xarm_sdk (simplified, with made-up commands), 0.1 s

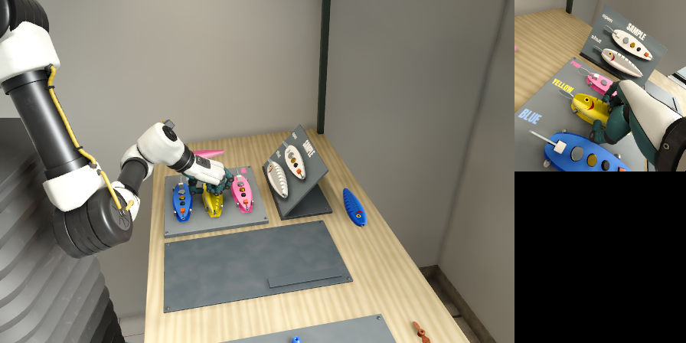R 279 -406 18, 17 4 -98, 26 -97 0, 24, tips 17 20 106, 17 74 108, 6 44 65, -10 42 59, -21 41 53. Base. Camera -608 -618 646, 84 9 -53, 8 -100 -4
arm.set_servo_cartesian([278.7, -406.3, 17.9, 179.8, -10.1, 14.9])
arm.set_gripper_position(214)
arm.move_thumb(16.5, 19.8, 106.2)
arm.move_index(16.8, 73.8, 107.6)
arm.move_middle(6.3, 44.1, 65.3)
arm.move_ring(-10.2, 41.8, 58.6)
arm.move_little(-21.5, 40.9, 53.1)
base.move(0.0, 0.0, 0.0)

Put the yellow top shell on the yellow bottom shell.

arm.set_servo_cartesian([277.9, -405.8, 24.7, 179.8, -10.0, 14.8])
arm.set_gripper_position(235)
arm.move_thumb(14.5, 17.8, 106.2)
arm.move_index(15.8, 75.8, 107.6)
arm.move_middle(5.6, 44.1, 65.7)
arm.move_ring(-10.5, 42.4, 58.1)
arm.move_little(-21.0, 41.0, 53.1)
base.move(-0.2, 0.0, 0.0)
